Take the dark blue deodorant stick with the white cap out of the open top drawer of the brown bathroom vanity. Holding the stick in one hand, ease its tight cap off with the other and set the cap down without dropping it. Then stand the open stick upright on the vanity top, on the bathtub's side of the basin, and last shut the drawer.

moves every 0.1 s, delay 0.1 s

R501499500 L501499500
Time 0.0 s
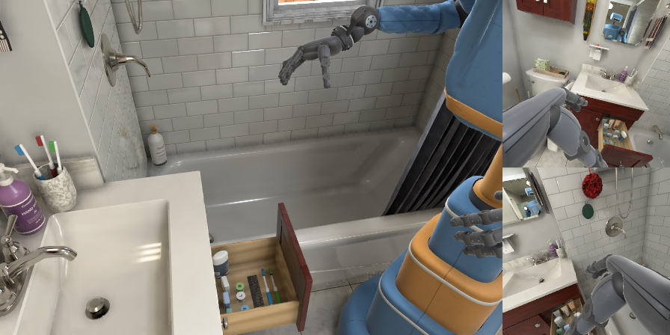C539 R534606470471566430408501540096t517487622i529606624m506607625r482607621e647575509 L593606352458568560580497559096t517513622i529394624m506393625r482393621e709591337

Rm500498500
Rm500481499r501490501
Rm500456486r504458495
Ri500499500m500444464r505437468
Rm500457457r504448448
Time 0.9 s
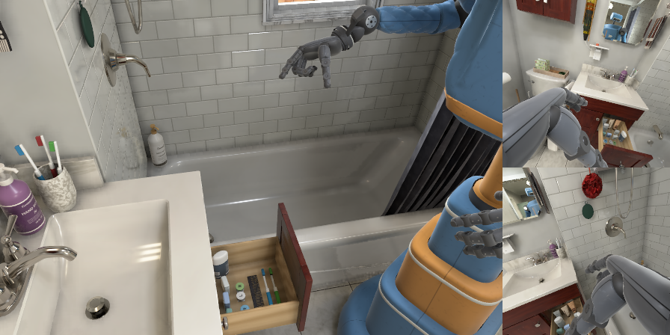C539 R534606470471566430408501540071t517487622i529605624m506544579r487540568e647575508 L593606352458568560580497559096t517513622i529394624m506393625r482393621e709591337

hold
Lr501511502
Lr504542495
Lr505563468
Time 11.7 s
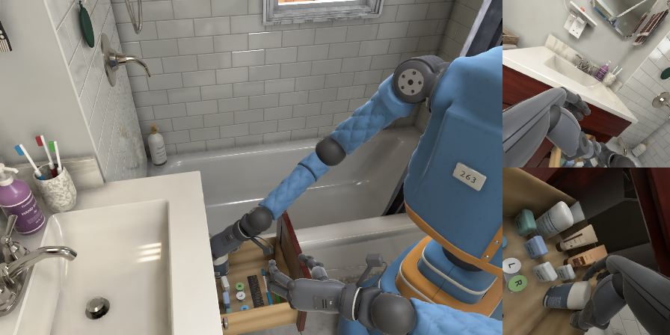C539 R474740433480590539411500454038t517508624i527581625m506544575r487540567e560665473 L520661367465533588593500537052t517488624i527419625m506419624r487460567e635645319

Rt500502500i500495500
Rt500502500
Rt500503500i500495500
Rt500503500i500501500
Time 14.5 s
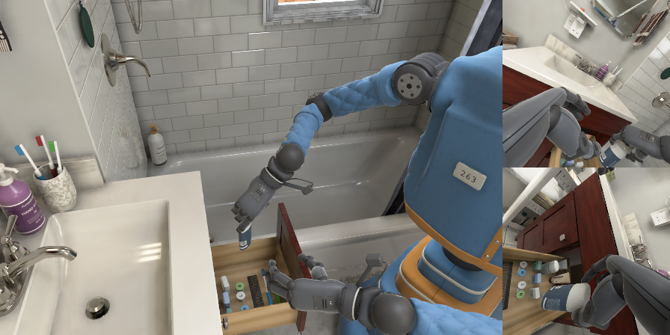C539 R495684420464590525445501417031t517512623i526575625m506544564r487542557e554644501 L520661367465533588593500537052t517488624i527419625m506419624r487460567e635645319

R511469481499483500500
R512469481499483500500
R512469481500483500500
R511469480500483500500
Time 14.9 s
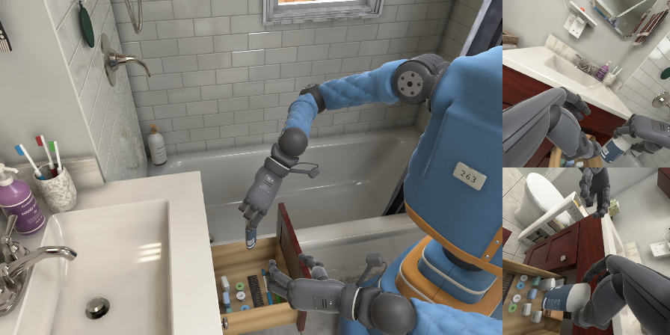C539 R500671410458590514468500405031t517512623i526575625m506544564r487542557e548636501 L520661367465533588593500537052t517488624i527419625m506419624r487460567e635645319

R511469480500483500500
R511469481500483499500
R511469481500483499500
R511469480500483500500
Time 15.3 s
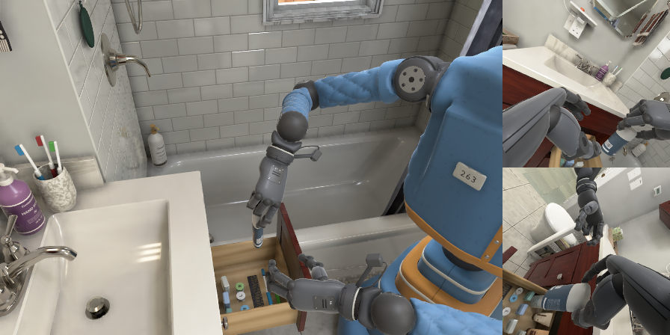C539 R504658401457590503494501400031t517512623i526575625m506544564r487542557e542631497 L519661367465533588593500537052t517488624i527419625m506419624r487460567e635645319

R512469480500483500500
R512469480499483500500
R509474484499486500500
R507481488500491500500
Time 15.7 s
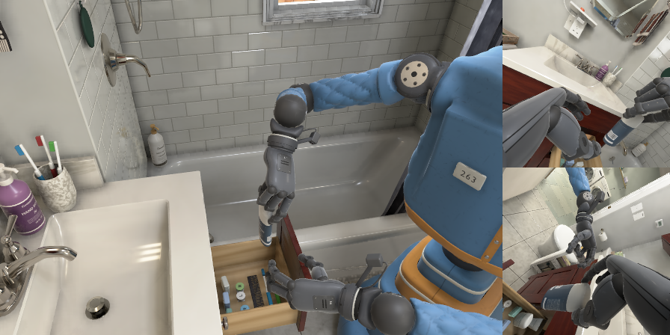C539 R509645392457590491520500402031t517512623i526575625m506544564r487542557e536630489 L519661367465533588593500537052t517488624i527419625m506419624r487460567e635645319

R505490494500495500500
hold
R501498501
hold
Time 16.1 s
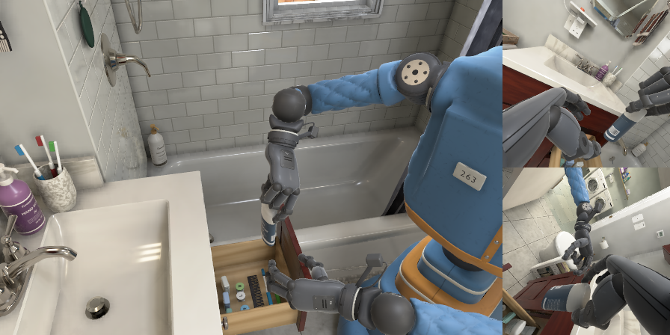C539 R510641390458590489527500404031t517512623i526575625m506544564r487542557e534629485 L519661367465533588593500537052t517488624i527419625m506419624r487460567e635645319

hold
L499498507500499500500
L496498516
R501498500 L493498524500498499500
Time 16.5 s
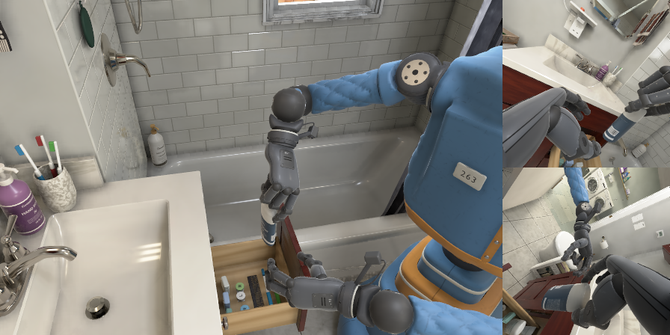C539 R510641390458590489527500404031t517512623i526575625m506544564r487542557e534629485 L519661369464533587593500538052t517488624i527419625m506419624r487460567e635645319

L490499527499497499500t500496500i500503500m500503500
L491498526t500495499i500502500m500502500e485494514
R502498500 L493498523500499500500t501484498i499507499m500507499r500500498e486492511
L494498520t500496500i500504500m500504500r500501500e487492510
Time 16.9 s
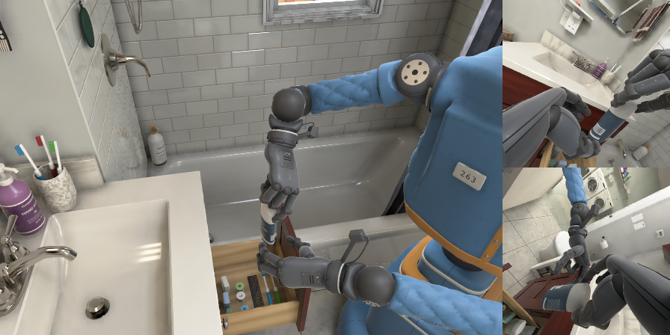C539 R509641390458590489527500404031t517512623i526575625m506544564r487542557e534629485 L514661380463534586592499540046t517484624i526421625m506421624r487460567e629643325

L494498519t500497500i500505500m500505500r500500501e487491511
L495499517t500497500m500502500r500500501e488491510
L496498514t501481496i499509499m500509498r500499498e490491509
L499498508t500498500i500502500m500501500r500500499e494494505
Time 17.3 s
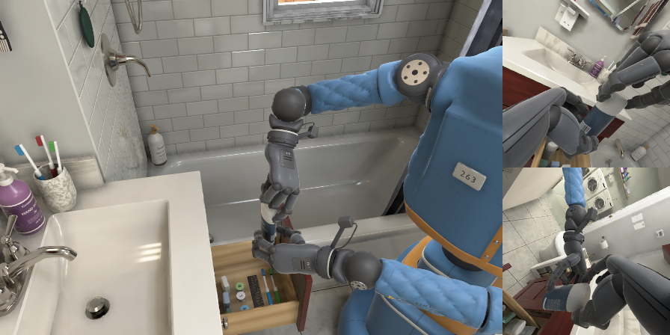C539 R510641390458590489527500404031t517512623i526575625m506544564r487542557e534629485 L510661388462534586591499540033t517477623i526427625m506426624r487460567e624640329

Lt499506501i500499500r500500501e497497502
L502498500t499511501r500500501
Lt499501501i500502500m500502501
Lt500496500i500504500m500504500
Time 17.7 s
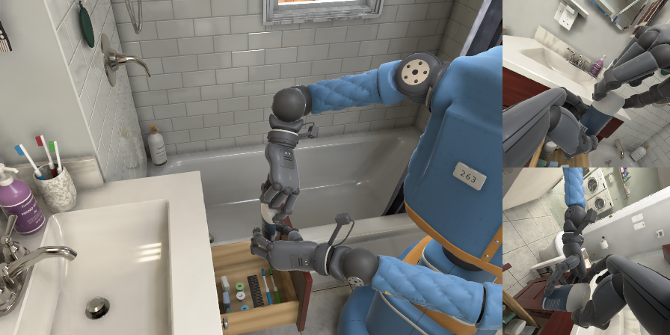C539 R510641390458590489527500404031t517512623i526575625m506544564r487542557e534629485 L510661389462534586591499540034t517479623i526428625m506427624r487460567e623639331

Li500504500m500505500
Lt500494500i500504500m500505500
Li500504500m500505500
Lt500501500i500504500m500505500
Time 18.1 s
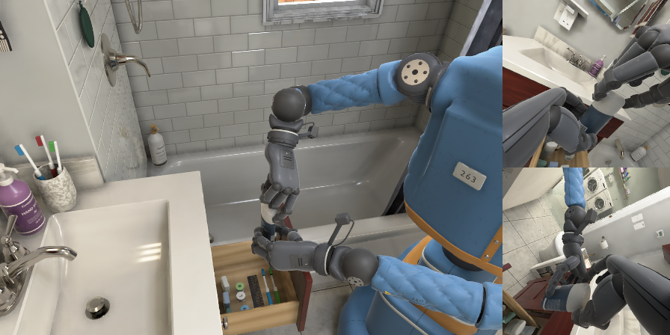C539 R510641390458590489527500404031t517512623i526575625m506544564r487542557e534629485 L510661389462534586591499540024t517473624i525433625m506433625r487459567e623638331

Lt501492498i500503499m500504498
Lt503474491i499511496m500511495r500500498
Lt505459481i499518493m500517491r500500497
Lt506457478i498520492m500520490
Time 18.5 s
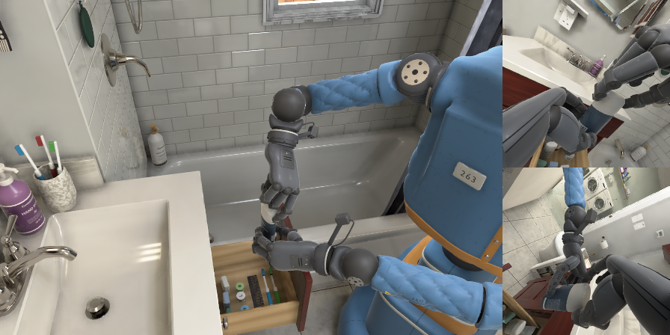C539 R510641390458590489527500404031t517512623i526575625m506544564r487542557e534629485 L510661389462534586591499540020t517472623i525435624m506435624r487459566e623638331

Li498521492r500500497
Lm500521490r500500497
hold
Lr500500497
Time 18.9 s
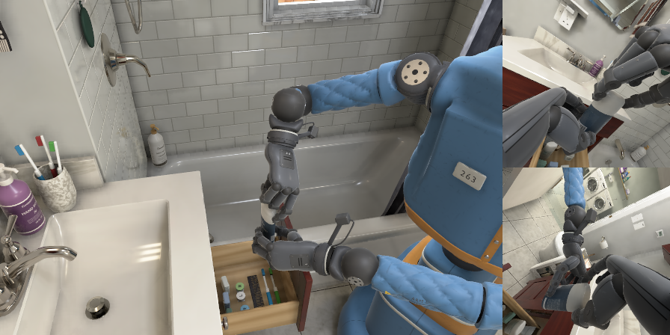C539 R510641390458590489527500404031t517512623i526575625m506544564r487542557e534629485 L510661389462534586591499540019t516470623i525435624m506434624r487459562e623639331

hold
hold
Lr500499497
L503498501
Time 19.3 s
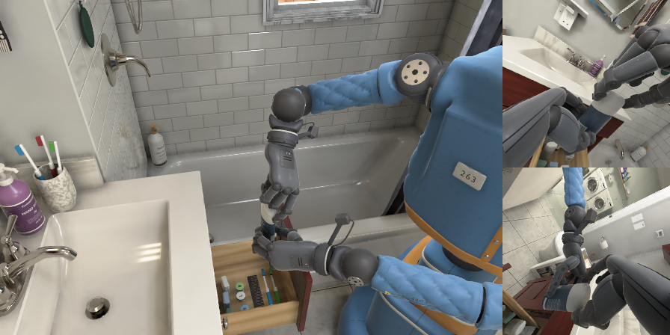C539 R510641390458590489527500404031t517512623i526575625m506544564r487542557e534629485 L510661389462534586591499540019t516470623i525435624m506434624r487459559e623639331

L504497501
hold
Lr500499499
hold
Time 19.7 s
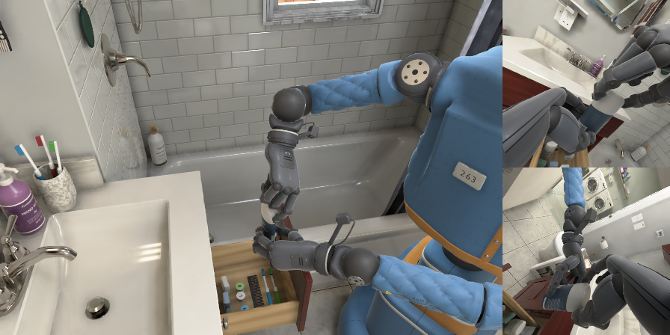C539 R510641390458590489527500404031t517512623i526575625m506544564r487542557e534629485 L510661389462534586591499540019t516470623i525435624m506434624r487458557e623639331

hold
Rt500507500i499493499m500501500r500501499
Rt500500501i500502501m500498510r500501500
Rt500491502i501515502m500508539r500499503
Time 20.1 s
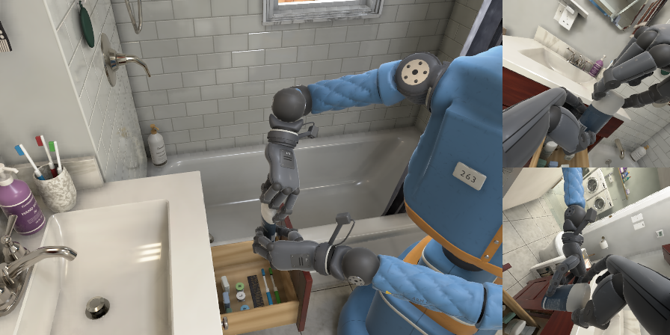C539 R510641390458590489527500404031t517512624i526575625m506544564r486543556e534629485 L510661389462534586591499540019t516470623i525435624m506434624r486457556e623639331

Rt500481500i503528499m500540557r500497506
Rt501481499m500557549r500499507
Rt500484496m500551522r500499506
Ri501506498m500534505r500500505
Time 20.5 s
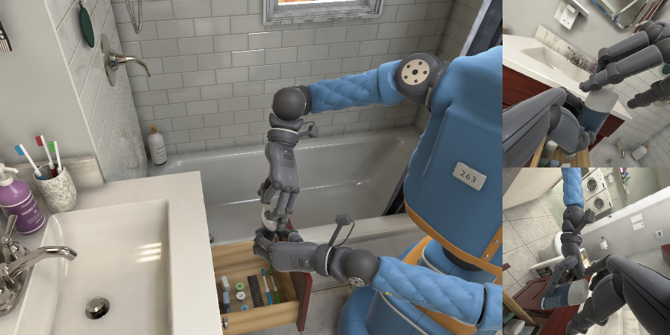C539 R510641390458590488527500404082t517494624i529602625m506583624r487541563e534629485 L510662389462534586591499541019t516470623i525434624m506434624r486457556e623639330

Rm500517499
Rt500498500m500508500
Rt500499500m500503500
hold
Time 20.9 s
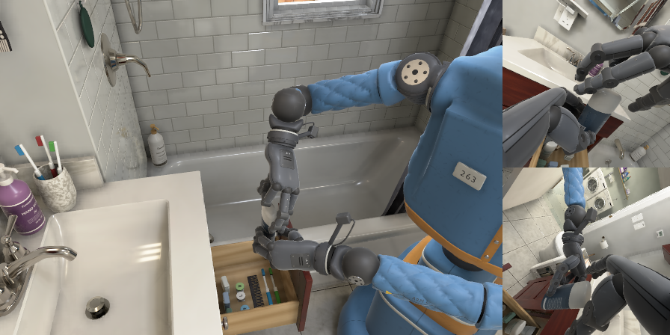C539 R510641390458590489527500404096t517487622i529604624m506607625r487541567e534629485 L510661389462534586591499540019t516470623i525434624m506434624r486457556e623639331

hold
hold
hold
hold
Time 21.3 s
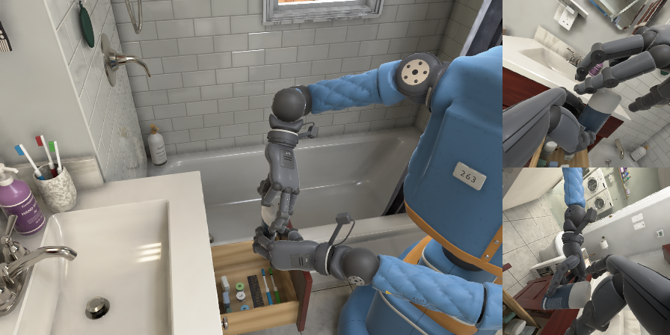C539 R510641390458590489527500404096t517487622i529604624m506607625r487541567e534629485 L510661389462534586591499540019t516470623i525434624m506434624r486457556e623639331

hold
hold
R502499500500501500500t500502501i500499500
R501499500499503498500t500513502i499495501m500494500
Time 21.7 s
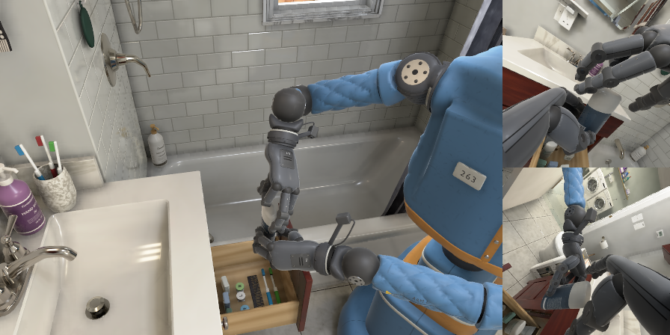C539 R510641390458590489526500404096t517487622i529604624m506607625r487541567e534629485 L510661389462534586591499540019t516470623i525434624m506434624r486457556e623639331

R501499500498506495500t500518502i499490500m500488500 Le497495498
R500498500497511493500i499491499m500488500 L502498500499500500500
R500498500496514491500t500510500m500488500 L502498500498500500500e497494497
R501499500495514491500t500511500i499494499m500488500
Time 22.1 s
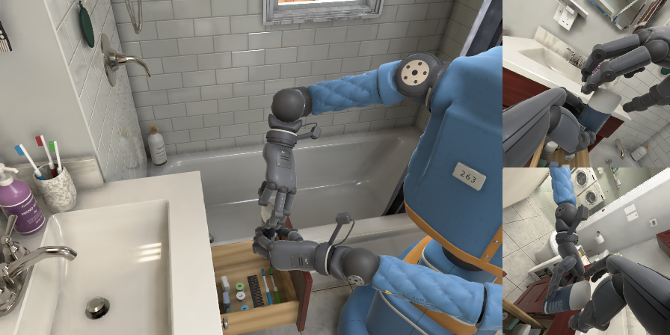C539 R509641390464593490514495401073t517504624i528591625m506595625r487541567e534630485 L510661389462535586591499540019t516470623i525434624m506434624r486457556e623638330

R501499500495514491500t500513500i499490500m500488500 L503497500499500500500
R500498500495515490500t500507500i499488500m500488500 L503497500499500500500t508460479i498523491m500522489
R500498500495515490500t500503500i499488500m500489500 L502498500499501501500
R500499501495514491500t500502500i500495500m500495500 L502498500499501501500
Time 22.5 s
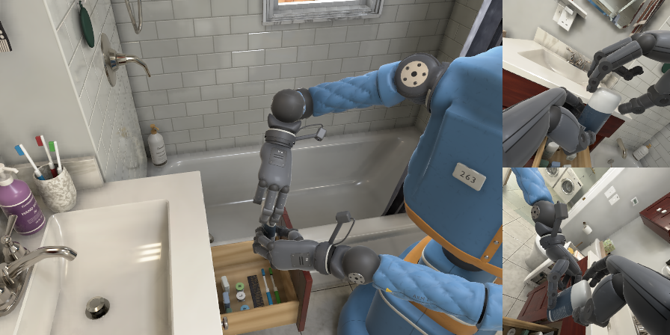C539 R509642390477597489490487401049t517515624i527580625m506581625r487541567e535632485 L510661389462536585592500540019t517470623i525434624m506434624r486457556e622638329

R500499501495514491500i500499500m500496500 L502497500498500500500
R501499501495514491500t500503500i500501500
R501499501495514490500t500505499i500495500m500496499r500500499 L503498501499500501500
R500499501495515490500t501516497i499489499m500491498r500500497 L503498500499500501500
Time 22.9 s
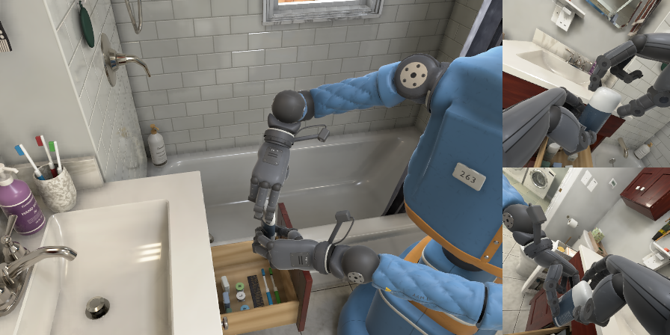C539 R509642390489598486466483407043t517518624i526578625m506575625r487541567e537634486 L510661389463538585592501540019t517470623i525434624m506435624r486457556e622637329

R500499500495515491500t501521495i499486498m500490497
R501499500495514491500t500496501i500501500m500503501r500500501 L502497500499500500500
R501499501495514491500t500491501
R500499501496514490500t500489502i500502500m500508502e504510495 L502498501499501501500
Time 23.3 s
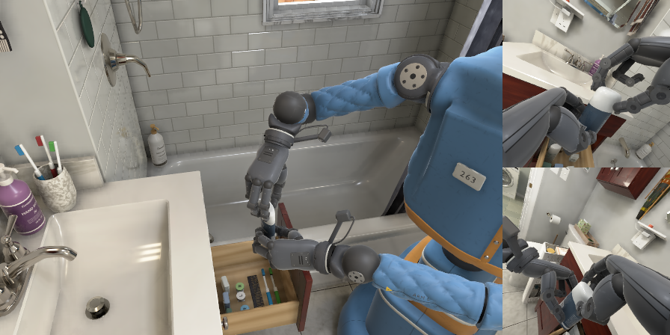C539 R509642390500598479444482419031t517525623i526574625m506570624r487540565e538637486 L510661389463539584592502540019t518470623i525434624m506435624r486457556e622637329

R500499501495514490500t500495500m500503500 L502498500
R501499501495515491500t500499500 L502498500499500500500
R501500502496515491500t500501500 L503498500498500500500
R501499501495514491500t500501500 Lt505459479m500520490
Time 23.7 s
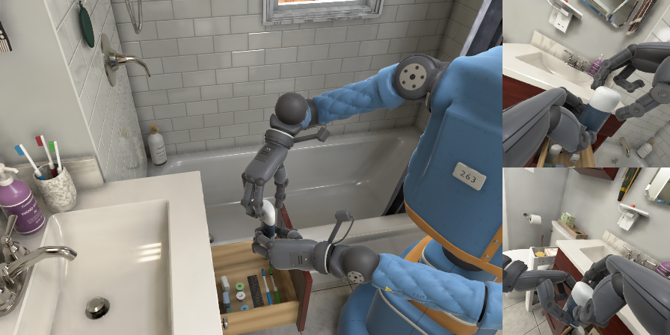C539 R509642390509595471425487435042t517517624i526575625m506575624r487541567e540640485 L510661389463540584592503539019t518470623i525434624m506435624r486457556e622636329

R501499501495514490500t500504500i500497500m500497500
R501499501495514490500t500505500i500498500m500498500 L502498500499500500500
R501499501496514491500t501514498i499493499m500494499r500500498 L502498500498501500500
R501499501497511493500t500504500i500498500m500498500r500499500
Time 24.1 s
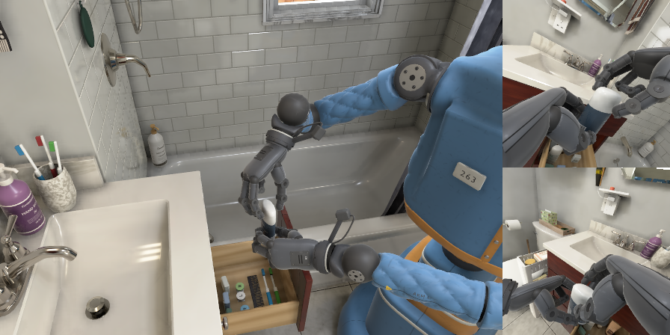C539 R509642390516591461411496454036t517521624i526573625m506573624r487541567e542644484 L510661388463542583592504539019t517470623i525434624m506435624r486457556e622636329

R501499500497508495500t500498500i500501500m500500501
Rt499493501m500502501r500500501
R502499500i500501500
R502498500500500500500t500498500
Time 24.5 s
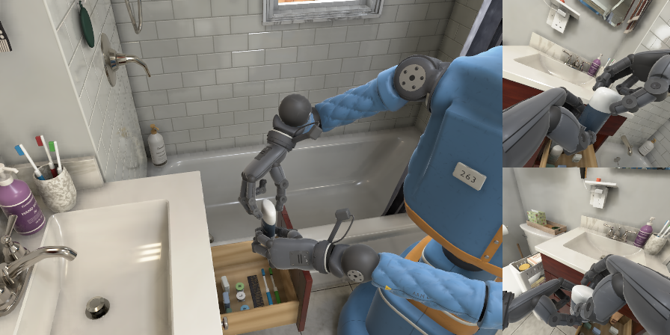C539 R509643390517588456407500464034t517522624i526573625m506572625r487540566e543646482 L510661388464543583592505538019t517470623i525434624m506435624r486457556e621635328

Rt500506500i500495500m500494500
hold
Ri500495500m500494500
Rt500505500i500495500m500494500
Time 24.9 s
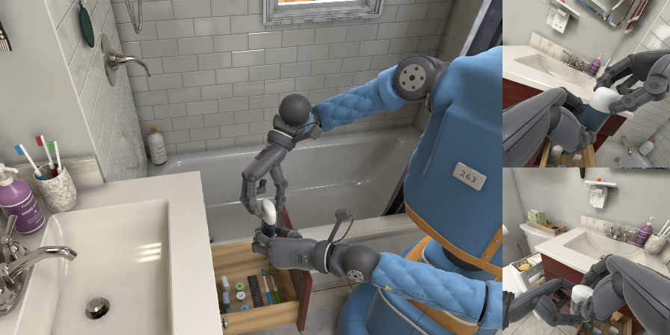C539 R509643390518588456407500464026t517526624i525569625m506568625r487540567e543646482 L510661388464542583592505538019t517470623i525434624m506435624r486457556e621635328

Rt500504500i500495500m500499500
Rt500499500i500495500
Rt501510498i500496499m500494498
Rt503527490i499489496m500485494r500500497
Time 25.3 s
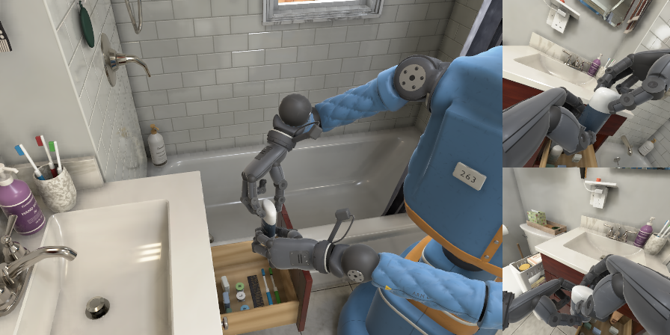C539 R509643390518588456407500464023t517526624i525565625m506566625r487540567e543646482 L510661388464543583592505538019t516470623i525434624m506435624r486457556e621635328

Rt504534486i499485494m500483492
Rm500484493r500500497
Rt504532487i499484495m500483493r500500497
Rr500500497
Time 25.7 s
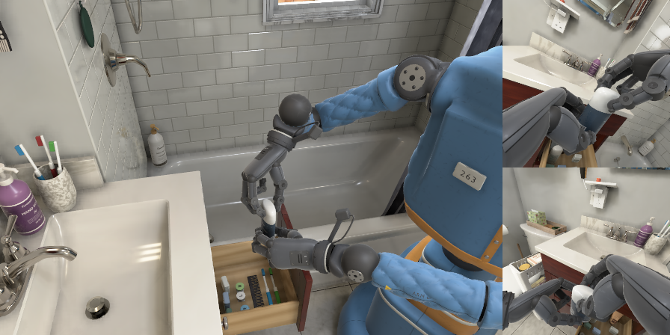C539 R509643390518588456407500464019t517529623i525565624m506565625r487540563e543646482 L510661388464542583592505538019t516470623i525434624m506435624r486457556e621635328

Rr500500497
hold
Rr500501497
R502497500
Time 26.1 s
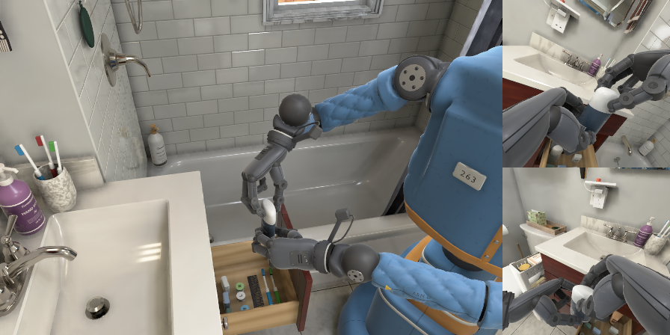C539 R509643390517588456407500464019t517529623i525565625m506565625r487540560e543646482 L510661388464543583592505538019t516470623i525434624m506435624r486457556e621635328

R502494500
R501492500m500482492r500501498
R501490500t505536484i499482493m500480491
R501489501t506539481i498480492m500478490r500501499
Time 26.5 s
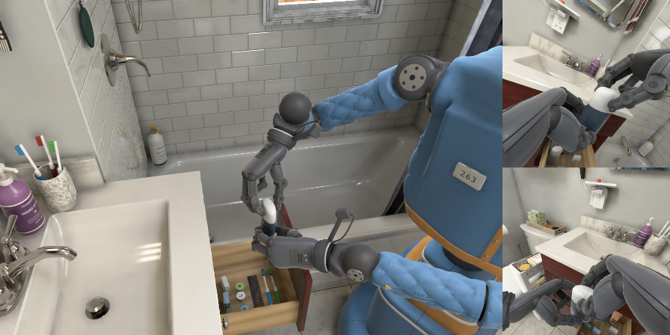C539 R509641390518588456407501464019t516529623i525565625m506565625r487542557e542645482 L510660389464542583592505538019t517470623i525434624m506435624r486457556e621635328

R501488501t507543478i498478491m500476488
R502490500 L503498501500500501500
R502488500
R502486500 L502498500
